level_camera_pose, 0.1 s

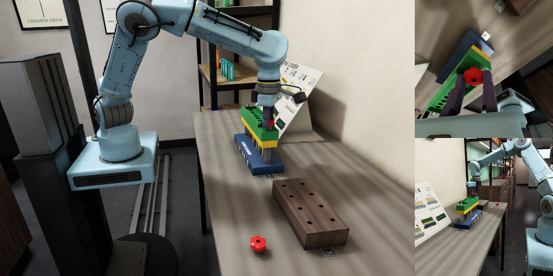R 159 258 680, 0 100 -1, -50 -1 -87, 30. Base. Camera 428, -2 40 91, 100 4 0
R540565420500600499450499413030 B500500500

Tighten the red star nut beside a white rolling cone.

R539565421500600499429499430000
